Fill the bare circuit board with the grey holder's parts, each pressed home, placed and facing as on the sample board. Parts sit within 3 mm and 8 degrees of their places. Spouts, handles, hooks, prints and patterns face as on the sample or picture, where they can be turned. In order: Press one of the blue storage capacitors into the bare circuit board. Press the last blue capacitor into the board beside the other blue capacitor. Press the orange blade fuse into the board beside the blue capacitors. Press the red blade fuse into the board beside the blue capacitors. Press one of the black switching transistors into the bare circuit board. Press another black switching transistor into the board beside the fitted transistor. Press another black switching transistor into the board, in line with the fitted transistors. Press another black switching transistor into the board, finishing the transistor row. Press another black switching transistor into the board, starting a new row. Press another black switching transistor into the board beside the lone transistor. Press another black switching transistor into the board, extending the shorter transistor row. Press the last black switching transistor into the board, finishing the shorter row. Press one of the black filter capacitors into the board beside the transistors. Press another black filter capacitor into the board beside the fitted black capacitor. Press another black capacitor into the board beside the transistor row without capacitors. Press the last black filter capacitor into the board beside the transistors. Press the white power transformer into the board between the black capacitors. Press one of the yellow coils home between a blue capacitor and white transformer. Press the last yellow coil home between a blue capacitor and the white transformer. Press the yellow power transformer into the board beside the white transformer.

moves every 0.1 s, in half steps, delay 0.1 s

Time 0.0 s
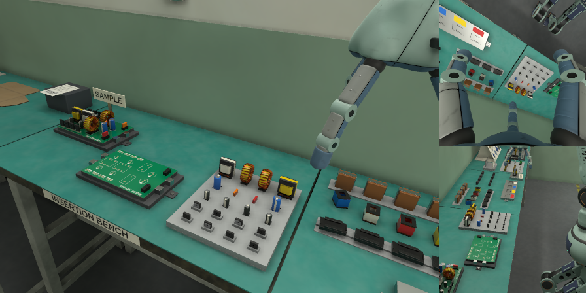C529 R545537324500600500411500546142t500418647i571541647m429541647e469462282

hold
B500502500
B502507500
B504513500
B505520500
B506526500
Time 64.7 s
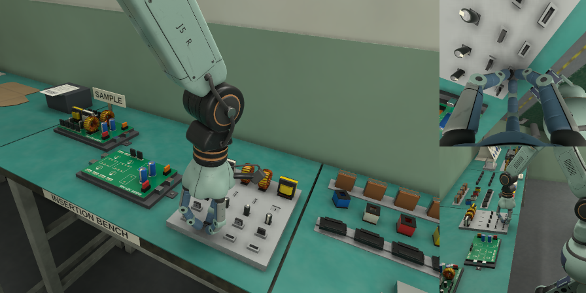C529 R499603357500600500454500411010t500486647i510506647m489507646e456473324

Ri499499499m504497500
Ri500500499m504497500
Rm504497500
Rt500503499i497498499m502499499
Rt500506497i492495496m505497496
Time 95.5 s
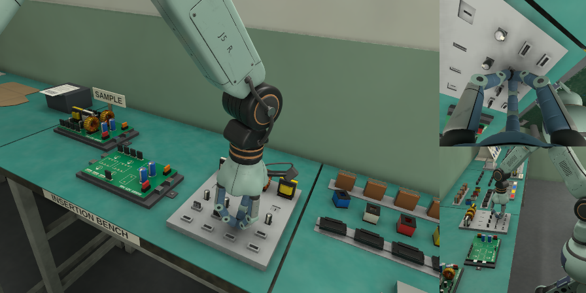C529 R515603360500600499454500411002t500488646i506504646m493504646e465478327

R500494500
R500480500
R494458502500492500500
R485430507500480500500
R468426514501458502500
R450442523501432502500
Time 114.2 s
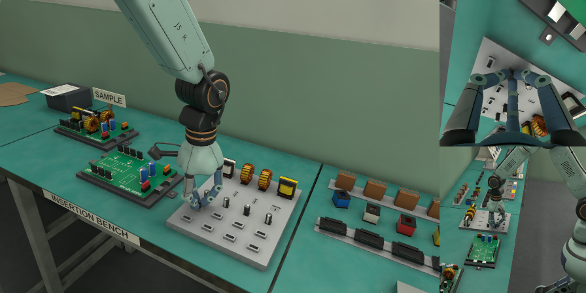C529 R494603375500600500546500589007t500486647i509505647m492505647e455476331

Rt500503499i497498498m503498498
Rt500507497i493496495m508495495
Rt500509496i490494492m512493492
Rt500509496
Rt500509496i490493493m512493492
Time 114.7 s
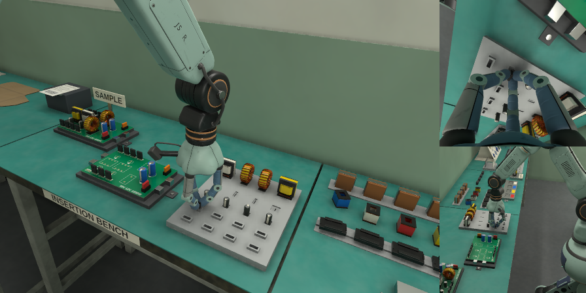C529 R494603375500600500546500589003t500487646i506504646m494504647e455476331

hold
R500498500
R500486500
R498470501500498500500
R492444503500486500500i490494494m511493493
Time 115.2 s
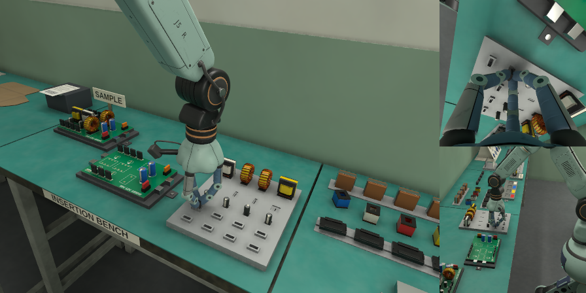C529 R494601375500600500546500589002t500487646i506504646m494504646e455476331

R480426507500470500500
R463432514500444500500
R445454520500420500500
R429478526498406501500
R420494531498402501500
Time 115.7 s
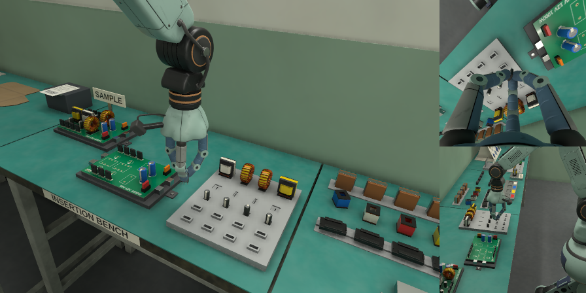C529 R484586378500600500498500600002t500487646i506504646m494504646e446469324

R418500531500402503500
R415500530500402503500
R416500532501402502500
R416500532501402502500
R416500532500400503500
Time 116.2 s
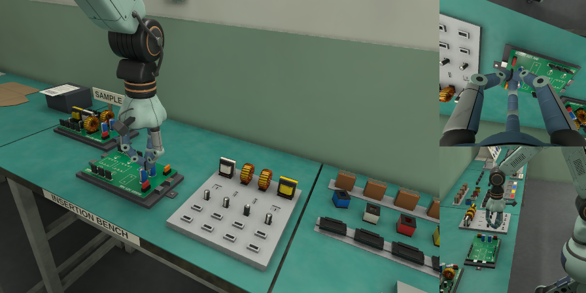C529 R462586386500600500419500559002t500487646i506504646m494504646e439467325

R415500530500400503500
R418502531500402503500
R418502531500402503500
R416500532501402502500
R418500531501402502500
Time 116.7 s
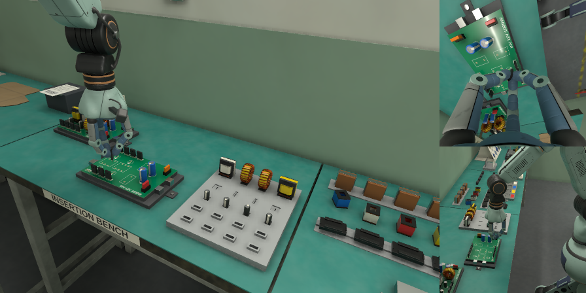C529 R439586395500600499404499470002t500487646i506504646m494504646e433468329

R428500525500406503500
R447502520500414503500
R465516514500436503500
R479532509500460503500
R490542503501482502500
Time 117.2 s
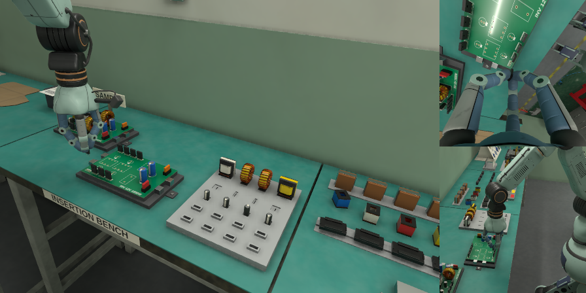C529 R424589400500600498450498414002t500487646i506504646m494504646e428470334

R497544500
R500534500
R500522500
R500510500500500500500
R500504500
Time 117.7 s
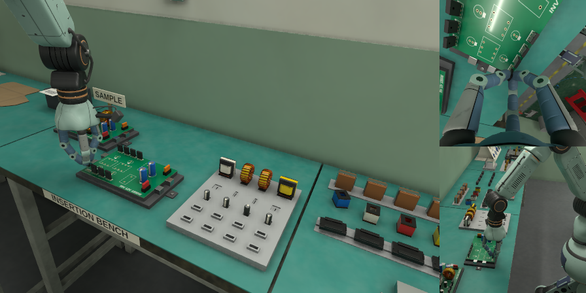C529 R423597400499600498454498411002t500487646i506504646m494504646e428474339

hold
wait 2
R500502500
R499504498
R499506498
R500506500
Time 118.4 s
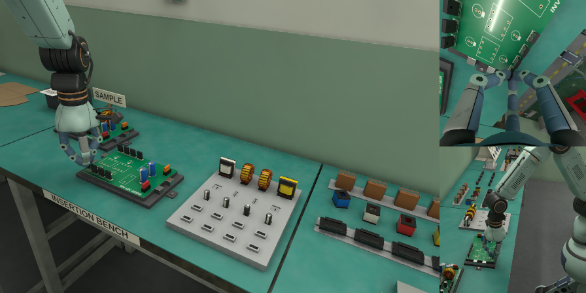C529 R423598400500600498454498411002t500487646i506504646m494504646e428474340

R502506499
R502506499
R500506500
hold
hold
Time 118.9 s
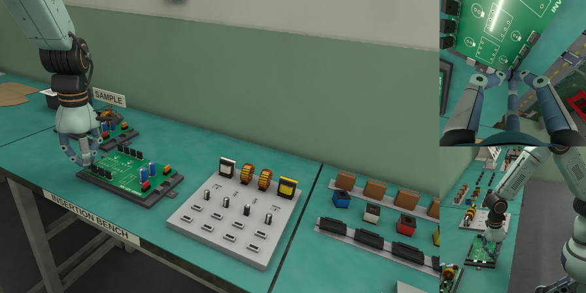C529 R423599400500600499454499411002t500487646i506504646m495504646e428474340

R500500500
R500496500
R502498499
hold
R502500499500502500500
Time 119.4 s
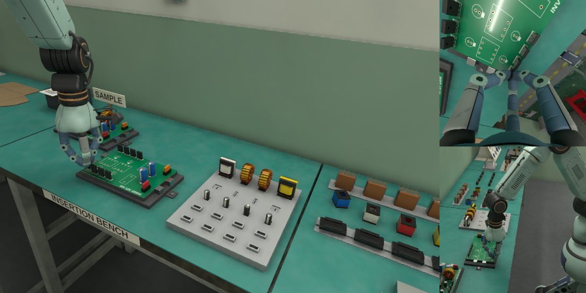C529 R423598400500600498454498411002t500487646i506504646m494504646e428474340

R500502500
R500504500
R500506500
hold
hold
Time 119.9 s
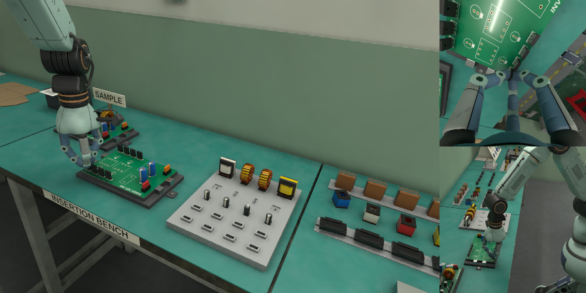C529 R423599400500600498453498412002t500487646i506504646m494504646e428475340

hold
R500504500t500514493i484491489m517490488
R500508500t500519489i478487483m523487482
R500510500m523486482
R499512498
R499514498
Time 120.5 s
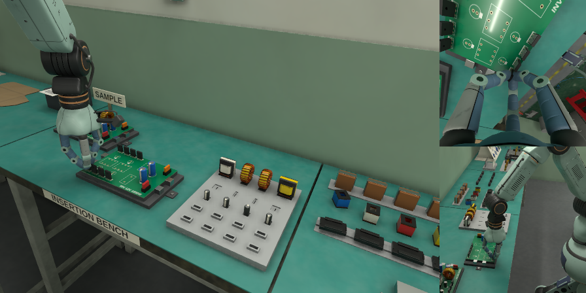C529 R423600400500600499453499412000t500488646i505504645m495504646e428475341

R499514498
R500510500
R500504500
R500500500
R500498500
R500498500
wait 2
Rt500509495i488493492m512493492
R500500500t500500499i499500500m501500500
Rt500498500i502501500m498501500
